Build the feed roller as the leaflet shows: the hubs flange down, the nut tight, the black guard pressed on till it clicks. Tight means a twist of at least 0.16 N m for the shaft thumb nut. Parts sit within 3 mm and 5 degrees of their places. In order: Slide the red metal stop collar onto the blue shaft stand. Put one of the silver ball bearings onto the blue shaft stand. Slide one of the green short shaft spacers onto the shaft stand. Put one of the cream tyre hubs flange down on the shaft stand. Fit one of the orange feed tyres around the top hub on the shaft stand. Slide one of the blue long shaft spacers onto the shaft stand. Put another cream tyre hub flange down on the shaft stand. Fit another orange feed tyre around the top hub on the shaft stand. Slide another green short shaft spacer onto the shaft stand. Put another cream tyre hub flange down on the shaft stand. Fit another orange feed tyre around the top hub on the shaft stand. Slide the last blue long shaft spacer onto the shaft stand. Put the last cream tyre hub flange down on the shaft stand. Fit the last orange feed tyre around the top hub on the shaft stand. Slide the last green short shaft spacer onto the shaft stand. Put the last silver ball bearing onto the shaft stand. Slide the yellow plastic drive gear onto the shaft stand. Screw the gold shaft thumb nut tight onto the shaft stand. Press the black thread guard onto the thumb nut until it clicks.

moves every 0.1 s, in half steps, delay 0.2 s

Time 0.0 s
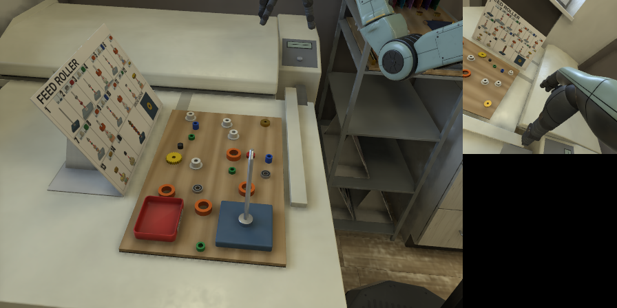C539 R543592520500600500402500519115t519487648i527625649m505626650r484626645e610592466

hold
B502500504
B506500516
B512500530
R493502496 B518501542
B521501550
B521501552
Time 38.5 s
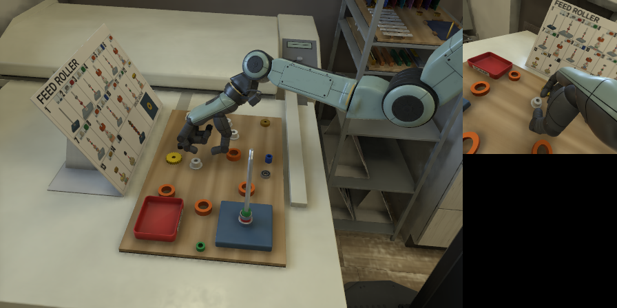C539 R487652441497596472400497502018t522530629i523582631m507552589r487549579e594591421

hold
R498500500
hold
R500500500
R500500498
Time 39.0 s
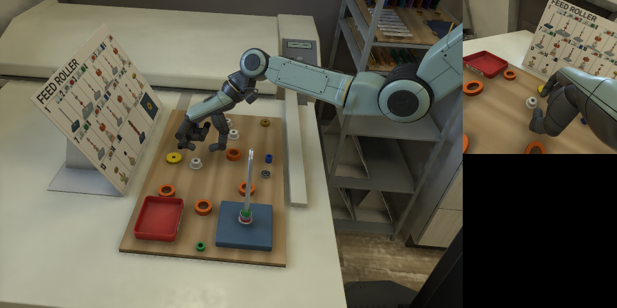C539 R486651443496596472400497502018t522530629i523582631m507552589r487549579e594591421

R494506490
R484512483
R478516480
R480518480
R489522487
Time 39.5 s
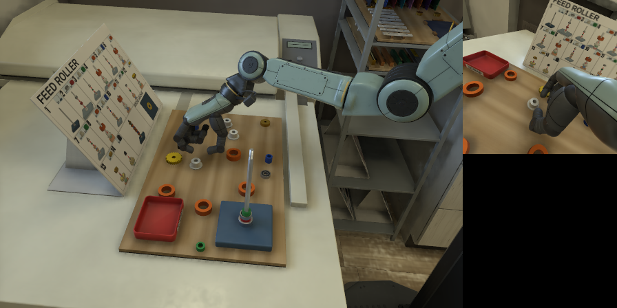C539 R484653440496596472400497502018t522530629i523582631m507552589r487549579e592590421

R497524495
R500522500
R500518500
hold
hold
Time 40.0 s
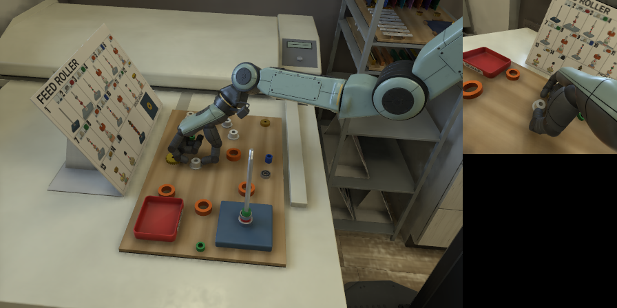C539 R482659438496596472400497502018t522530629i523582631m507552589r487549579e590589421

hold
Rt500502500i500498500
Rt500505500i500495500
Ri500495500
Ri501495500
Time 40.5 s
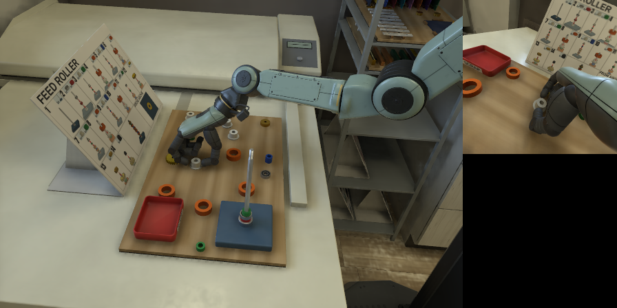C539 R482660438496596472400497502013t523533629i523579631m507552589r487549579e590589421

Ri501495500
Rt500501500i501495500
Rt500502500i500499500
Rt500500499i500498499
Rt500503498i500496497m501500497r500500497
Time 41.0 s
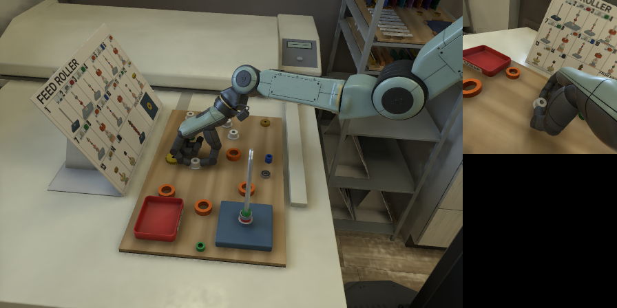C539 R482660438496596472400497502009t522536629i524575631m507552589r487549579e590589421

Rt501505497i501493496m501500496
Rr500500496
Rt501507498i501493498m500500496r500500497
Rm500500496r500500497
Rm500500496r500500497
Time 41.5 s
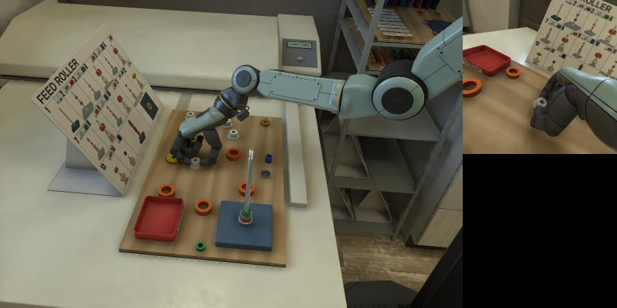C539 R482660438496596472400497502008t523536628i524574630m508552585r487549575e590589421

Rm500500496r500501497
R500498500
R500482500m500500496r500501497
R503462497
R508440484m500501498r500501497
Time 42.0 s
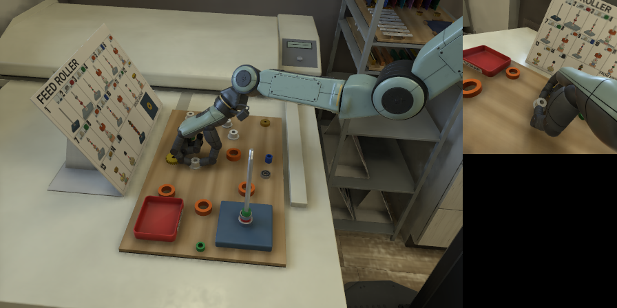C539 R482658438496596472400497502007t523536629i524573631m508552579r487550571e590589420

R516426469
R524420457m500502499r500501498
R529418445
R529416443
R529416445
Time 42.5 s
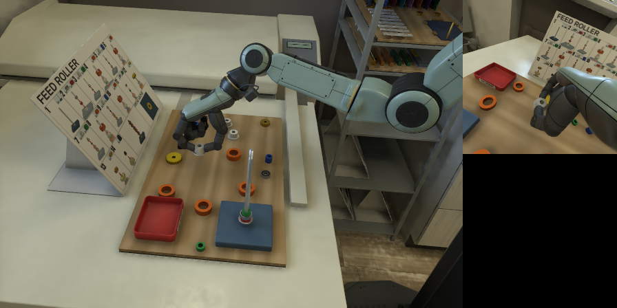C539 R487638429495596473400496503008t523536628i524573631m508554576r486551568e598595414

R529416443
R529416443
R527416443
R530416442
R532420440
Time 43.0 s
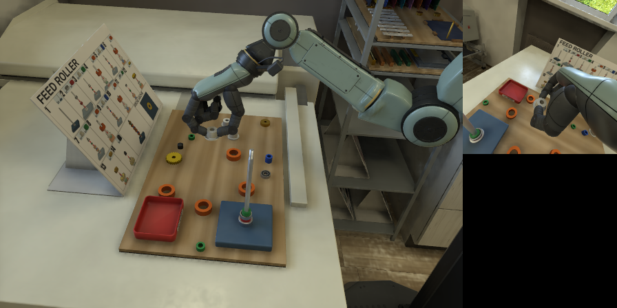C539 R495615414495596473400496503008t523536628i524573631m508554576r486551567e603597408

R535426437
R541440428
R549456422
R549484424
R544510435
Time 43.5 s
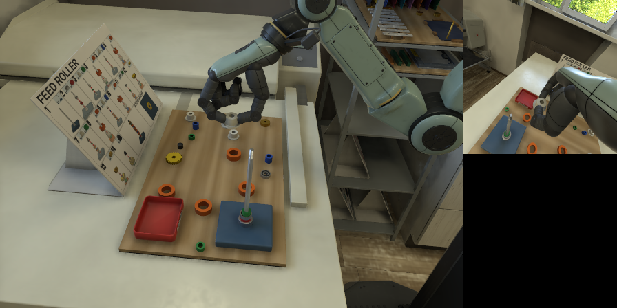C539 R507597396495596473400496503008t523536628i524573631m508554576r486551567e605599403

R527528459
R510532486
R502522499
hold
hold
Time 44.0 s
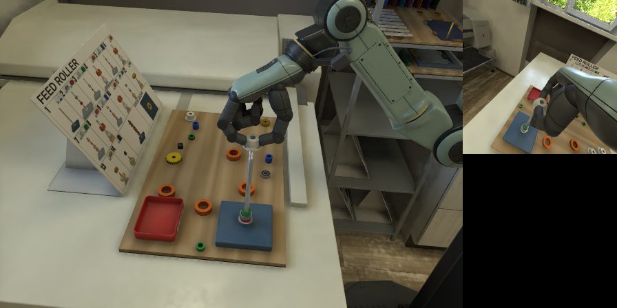C539 R514602387496596473400497502008t523536628i524573631m508554576r486551567e614601399

hold
R500500500
R500504502
R500512502
R502520500
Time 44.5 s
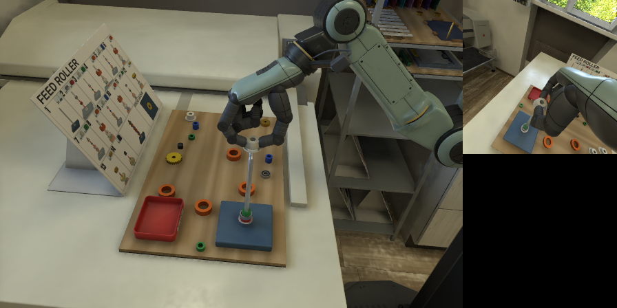C539 R514603387496596472400497502008t523536628i524574631m508554576r486551567e614602399

R502524500
R500526500
R500526500
R500532500
R500552500
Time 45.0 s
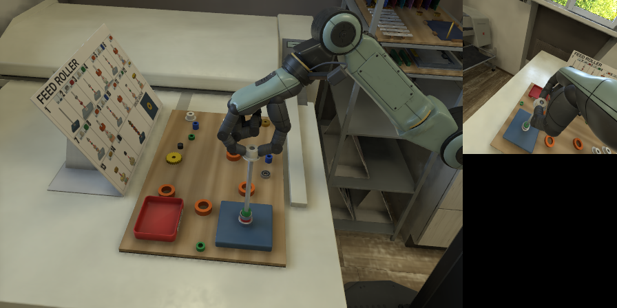C539 R514609387496596472400497502008t523536628i524574631m508554576r486551567e618602399

R500574498
R500590498
R502598500
R500598500
R500590500
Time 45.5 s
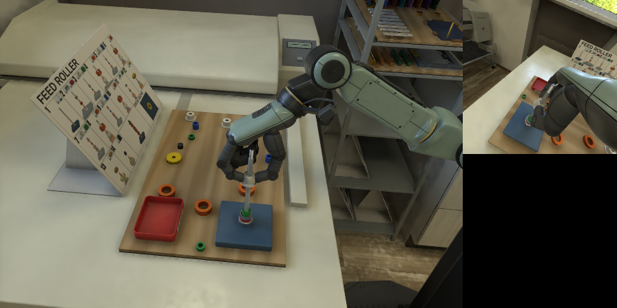C539 R514630387497596472400497502008t523536628i524574631m508554576r486551567e627604398

R502566500
R502538500
R500516500
hold
hold
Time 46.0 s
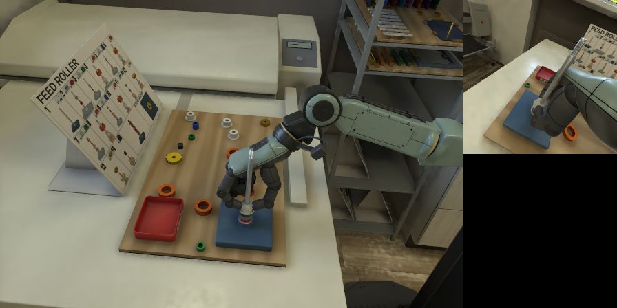C539 R514645387496596472400497502008t523536628i524574631m508554576r486551567e631604397

hold
Rt500503499i501496499
Rt500501500i500499500
Rt500499500i500501500
hold
Rt500498499i500501499
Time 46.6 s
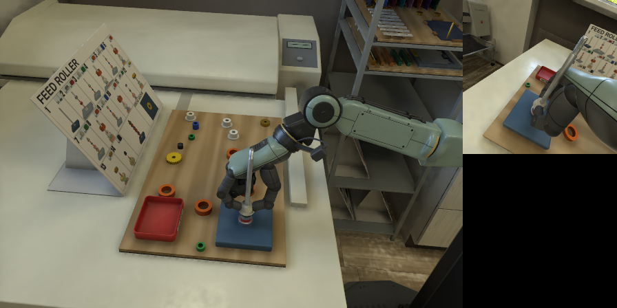C539 R514645387496596472400497502010t523536629i524575631m508554576r486551567e631604397

Rt500498500
Rt500494500i499505499m500500501r500500501
Rt500493501i499508500m500499506r500498506
Rt500496500i499507500m500499507r500497508
Rt500499500m500500507r500497508
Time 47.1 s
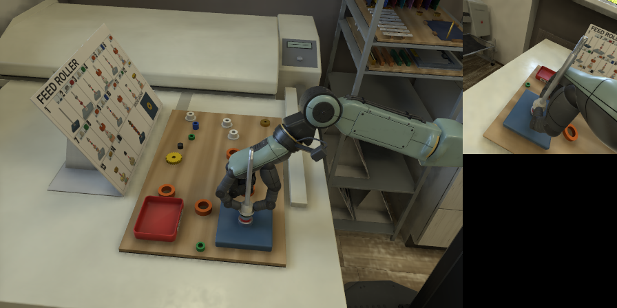C539 R514645387496596472400497502018t523530629i523580630m508554577r487551569e631604397

R500498508t500502500m500500507r500499506
R502496525m500499506r500500504
R503494546t500501500
R506498564m500499502
R513510578t500496500i500503500r500500501
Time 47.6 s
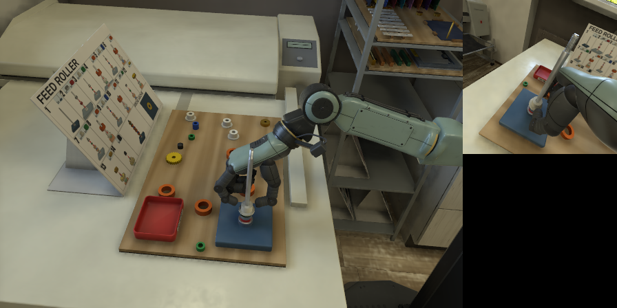C539 R514644393496596472400497502019t522530629i523583630m508552588r487548579e630604398

R517524585t499494500i499506500
R520530582
R518528573t500497500
R514524559
R510518542
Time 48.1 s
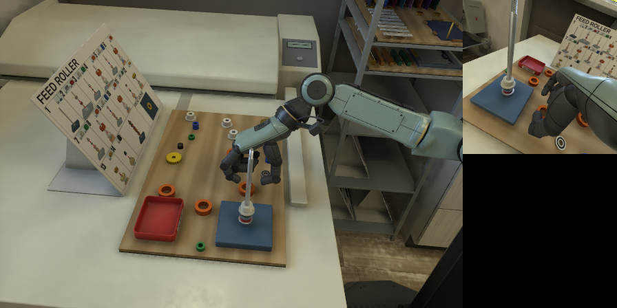C539 R518650414496596472400496502027t522524629i522589631m508552589r487548580e629604400

R506510524
R504502509
hold
hold
hold
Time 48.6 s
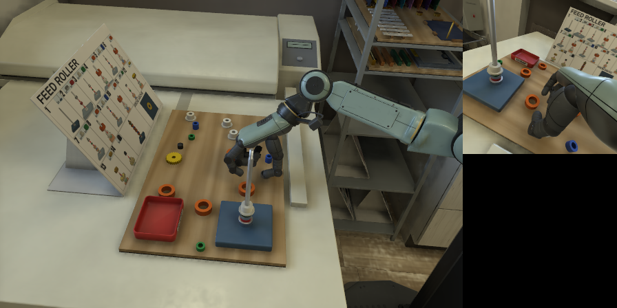C539 R519652420496596472400497502028t522524629i522589631m508552589r487548580e628604402

R492508492
R484514483
R481516479
R481516479
R489522487
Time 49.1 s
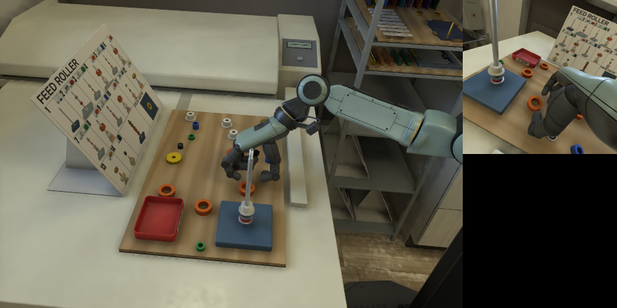C539 R517655417496596472400497502028t522524629i522589631m508552589r487548580e627604402

R497524497
R500522500
R500518500
hold
hold
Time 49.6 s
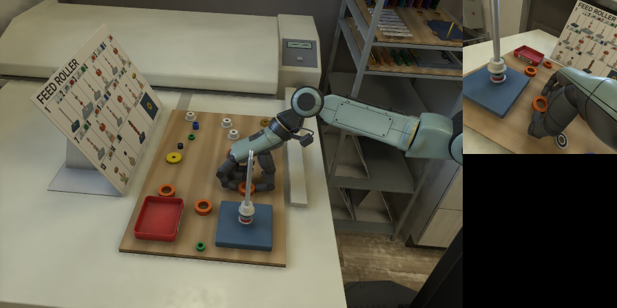C539 R515661416496596472400497502028t522524629i522589631m508552589r487548580e626604402

Rt500502500i500498500
Rt500505500i501495500
hold
Rt500505500i501495500
Ri501495500
Ri501495500
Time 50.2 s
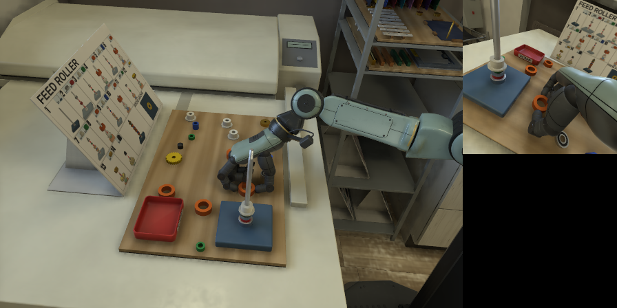C539 R515661416496596472400497502022t522527629i523584631m508552589r487548580e626604402

Rt500501500i500498499r500500499
Rt500504498i500495497m500500497r500500497
Rt501508497i501493496m500500496r500500496
R500502500t500507498i501493497
Rt500505499i501494499m500500496r500500496
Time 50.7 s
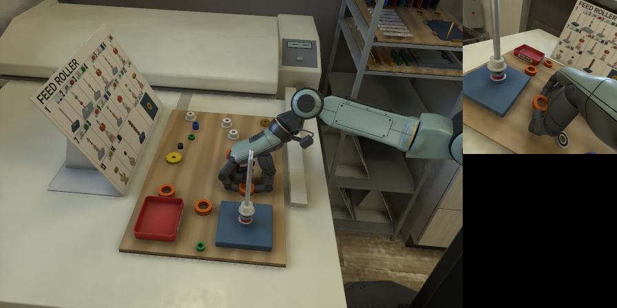C539 R515661416496596472400497502019t523529628i523582630m508552586r487548576e626604402

Rt499503500i500496500m500500496
Rm500500496r500500497
R500498500t500504499i501494498m500500496r500501497
R500484500t500505498i501493497m500500496r500501497
R499464498t500503499i501495498r500501497
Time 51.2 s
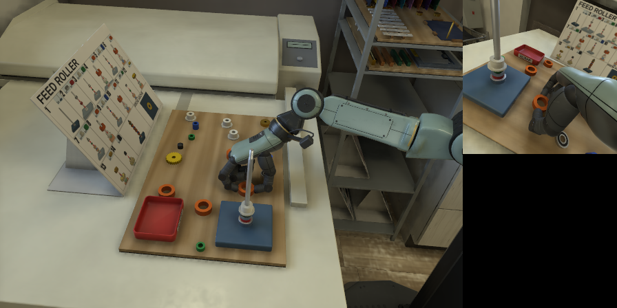C539 R515661416496596472400497502019t523529629i523583631m508552581r487548572e626604402

R499438496m500501498r500501498
R500420492r500501498
R499408487t500504499i501494499m500502499r500502499
R498402483t500505498i501493498m500501499r500502499
R496398483t500506498
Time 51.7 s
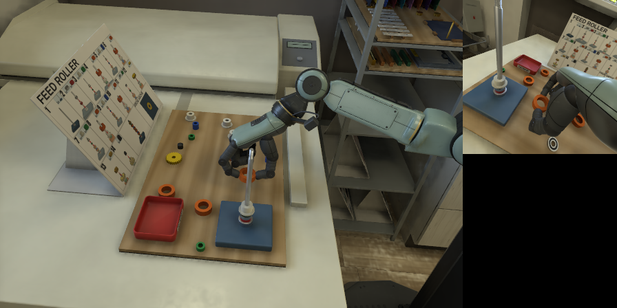C539 R515640413496596473400496503020t523529629i523582631m508554577r486551568e626604401

R496398483t500507498i501492497m500500499
R498398483i501491497r500500499
R499398481t500508497
R496400474
R496406466
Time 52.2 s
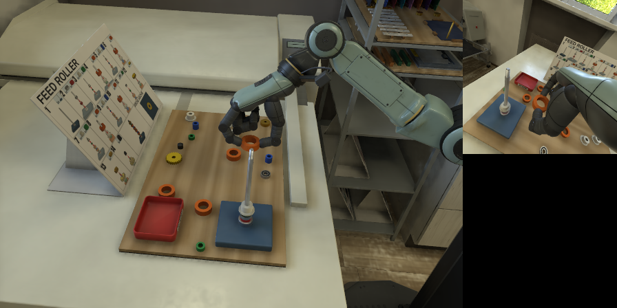C539 R515612408495596473400496503019t523529629i523582631m508554576r486552567e619602403

R496422445
R494442426
R494478420
R494508426
R497528454
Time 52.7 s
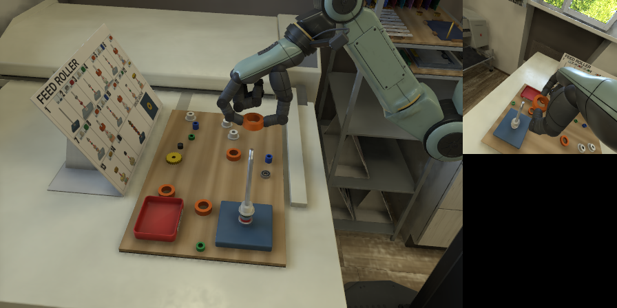C539 R514598391496596473400497503019t523530629i523582631m508554576r486552567e611601401

R500530485
R500520500t500506498i502492497
R500506502t500503499i501495498
hold
Rt499502499r500500501
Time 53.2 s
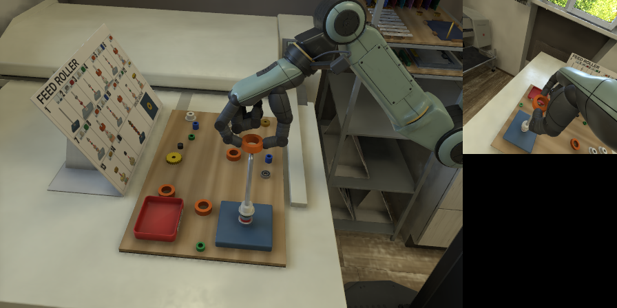C539 R514603387496596472400497502019t523529629i523582631m508554576r486552567e615602399

Rm500500501
hold
R502504500
R502524500
R500546498
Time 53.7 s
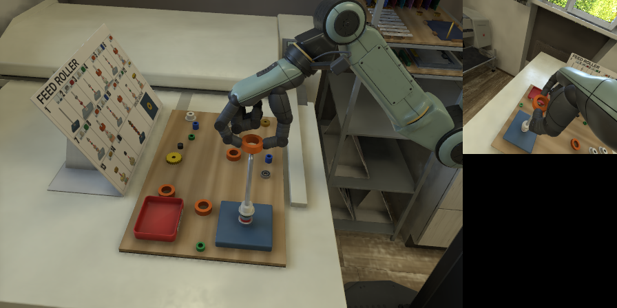C539 R514603387496596472400497502020t522529629i523582631m508554577r486552568e615602399

R500568498
R500584500t500503498
R502594500t500504498i501494498
R502594500t500505498i501493498m500500499
R500590500t500506498i501492497r500500499
